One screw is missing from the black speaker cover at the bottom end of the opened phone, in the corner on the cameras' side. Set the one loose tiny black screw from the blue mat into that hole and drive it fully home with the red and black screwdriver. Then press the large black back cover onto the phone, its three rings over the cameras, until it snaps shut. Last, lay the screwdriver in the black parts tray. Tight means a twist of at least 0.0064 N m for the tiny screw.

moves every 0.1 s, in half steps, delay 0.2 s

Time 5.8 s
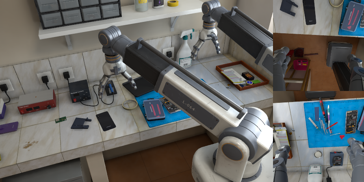C537 R583657540499600500404499472126t500425646i512574647m488574647e594603518 L472652460501600500596499528126t500575645i512426647m488426647e489599445

R501498498 L501498498
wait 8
Rt500501500i500499500m500499500
R497502493500506500500t500509500i500491500m500491500 L507502500506502499500
R492506487500512500500t500512500i500488500m500488500 L514508505511506498500
R485512483500520500500t500511500i500489500m500489500 L522520507519512496500
R480518477500526500500t500508499i500490499m500490499 L528528512525516495500
R476524472500532500500t500507500i500489500m500489500 L534534514529518493500
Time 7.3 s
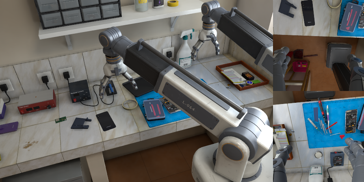C537 R582658539499600500403499476116t500433646i512566647m488566647e593604517 L473653461502600504597497526126t500575645i512426647m488426647e490600443

R474526470502534501500t500506500i500489500m500489500 L536536515532520492500
R472526469502536501500t500506500i500488500m500488500 L536536515534520492500
R472526469500536500500t500507500i500489497m500489497 L536536515534520492500
R470526470500536500500t500508500i500489492m500489492 L535536516533520494500
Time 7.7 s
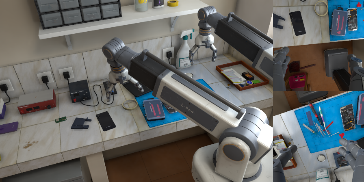C537 R576663534499600500400499498094t500442646i512553647m488553647e589608512 L479660464508597523599489512126t500575645i512426647m488426647e494608436

R471526471500536500500t500508500i500488486m500488486 L535536516533520494500
R472528469500536500500t500509497i500488487m500488487 L535538516532520492500
R472528469500536500500t500509493i500491491m500491491 L535538516532520492500
R471526468500536500500t500509490i500497496m500497496 L535538516533520494500
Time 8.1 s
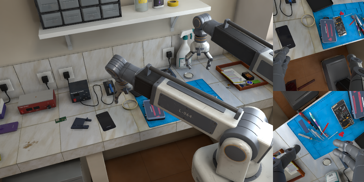C537 R570669528500600500403500525070t500451646i512537639m488537639e584613507 L487668469518588544598483494126t500575645i512426647m488426647e496619428

R472526469500536500500t500511487i500497499m500497499 L535538516533518494500
R472526469500536500500t500511490 L535538516532518492500
R472526469502536501500t500511497i500494498m500494498 L535538516532520492500
R471528471502536501500t500495505i500499500m500499500 L536538517532520492500
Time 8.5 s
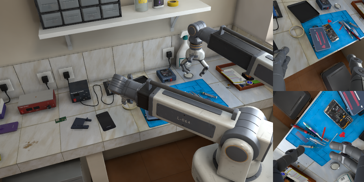C537 R564676521500600500413500550049t500463636i512529631m488529631e578619501 L494677473529574560595482476126t500575645i512426647m488426647e497632423

R472528469500536500500t500497500 L535540519533520491500
R472526469499536502500t500499497i500502501m500502501 L535540519534520492500
R471526471499536502500t500504495 L534540518533520494500
R471526471500536500500t500501499i500499500m500499500 L536538517531520494500
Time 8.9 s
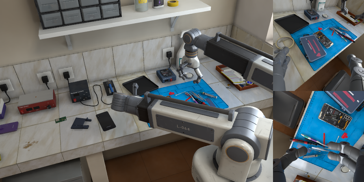C537 R557682515500600500429500571043t500467634i512527630m488527630e573624496 L502685477543556571589484458126t500575645i512426647m488426647e497647421

R472526469500536500500t500508497i500492497m500492497 L535538519532520492500
R476524472500532500500t500501499i500501500m500501500 L534538518532520492500
R478522475500528500500 L532534517528518495500
R482516480502524501500 L524524514522514496500
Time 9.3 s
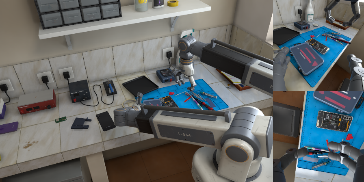C537 R551688509500600500451500587038t500470630i512526630m488526630e568629490 L509693482556536575582492443126t500575645i512426647m488426647e495664423

R488510485502516501500 L516516508514508497500
R496504492500508500500 L508506503507504497500
R499500497
L503498499
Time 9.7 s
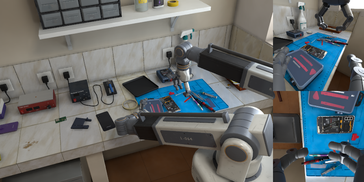C537 R547692505500600500466500594040t500471629i512528631m488528631e565633487 L514699485564521574575500434126t500575645i512426647m488426647e494676427

hold
hold
hold
R503496499 L501496498
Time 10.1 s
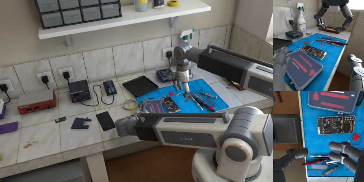C537 R546692504500600500467500595040t500471629i512528631m488528631e564633487 L515699485565520573575500434126t500575645i512426647m488426647e494677427

R503494499 L504494498
hold
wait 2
R505506496500504500500t500509500i500492500m500492500
R506516494500510500500t500512500i500488500m500488500
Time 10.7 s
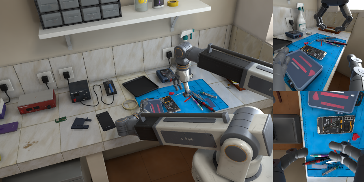C537 R547692504500600500467500595040t500471629i512528631m488528631e564633487 L515699485565520573575500434126t500575645i512426647m488426647e494676427

R510532492500520500500i500488500m500488500
R514544490502526501500t500507500i500495500m500495500
R516552487502530501500t500499501
R517558485500534500500t500500498i500495498m500495498
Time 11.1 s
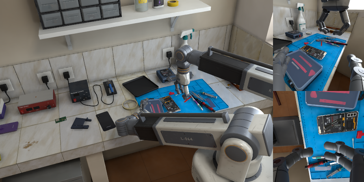C537 R548697503500600500477500597019t500482629i512517631m488517631e565636486 L515699485565520573575500434126t500575645i512426647m488426647e494676427

R517560485500536500500t500498500i500497500m500497500
R517558485500534500500t500503498i500496499m500496499
R513552487500526500500t500511495i500491496m500491496
R511546491502520501500t500502500i500498500m500498500
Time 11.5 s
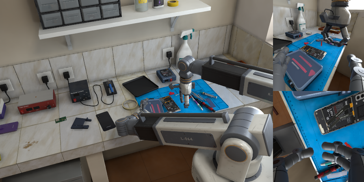C537 R551710501500600500502500600016t500482629i512514630m488514630e569646483 L515699485565520573575500434126t500575645i512426647m488426647e494676427

R506540494t500506498i500496498m500496498
R504534498500504500500t500496504i500505503m500505503
R501526498
R501518498
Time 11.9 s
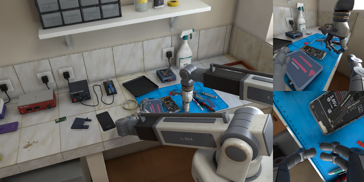C537 R553720499500600500514500599005t500488627i512510628m488510628e571655481 L515699485565520573575500434126t500575645i512426647m488426647e494676427

R501508498
Rt500499500
L500498500
Ri500502500m500502500
Rt500499501i500502501
hold
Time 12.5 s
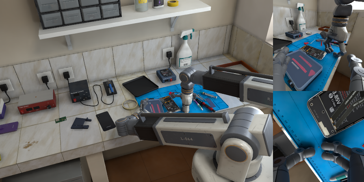C537 R553723499500600500514500599011t500485629i512513630m488513630e570658482 L515699485565520573575500434126t500575645i512426647m488426647e494676427

R502504501i500502501m500502501
hold
Ri500503502
Rt500499502
Rm500502502
Rt500498502
hold
Rt500503502i500498502m500497502
Rt500504501i500496501m500496501
Rm500495500
R501506498t500504500i500495500m500494500
Rt500504500i500495500m500495500
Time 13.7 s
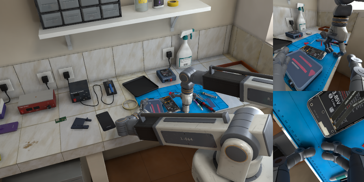C537 R553723499500600500514500599010t500486630i512513631m488513631e570658482 L515699485565520573575500434126t500575645i512426647m488426647e494676427

R501504498i500495500m500495500
Rt500504500i500495500m500495500
Rt500504500
Rt500504500m500498500
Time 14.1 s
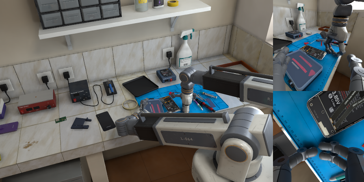C537 R553723499500600500514500599000t500490629i512508630m488508631e570658482 L515699485565520573575500434126t500575645i512426647m488426647e494676427

Rt500501499m500499499
Rt500502499i500497499m500497499
R501500498
R502494497
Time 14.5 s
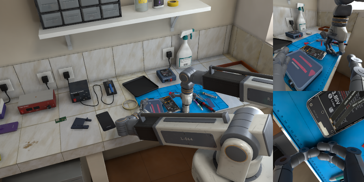C537 R553723499500600500514500599000t500494629i512505630m488505630e570658482 L515699485565520573575500434126t500575645i512426647m488426647e494676427

R501490498
R501484498t500502499
R501480498
R501478498
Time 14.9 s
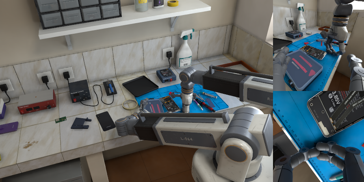C537 R553723499500600500514500599000t500494629i512504630m488503630e570658482 L515699485565520573575500434126t500575645i512426647m488426647e494676427

R500476500
R497474501
R487472501
R473474501t500501500i500499500m500499500
